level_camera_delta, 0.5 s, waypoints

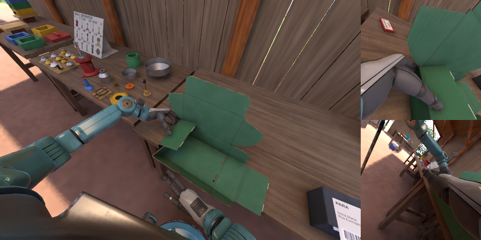R 7 558 103, -25 92 29, -59 -39 71, 29, tips 55 104 75, 26 143 97, 4 153 102. L -16 479 361, 70 38 -60, -53 -28 -80, 70, tips 24 11 123, 15 -106 124, 6 -44 75. Base. Head 20 50. Camera 1332, 0 76 64, 100 0 0

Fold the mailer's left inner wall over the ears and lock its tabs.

R518484532496506505500t501500500m500500500 L500515491506495499497t489497500i500500500m500500500 B500500500
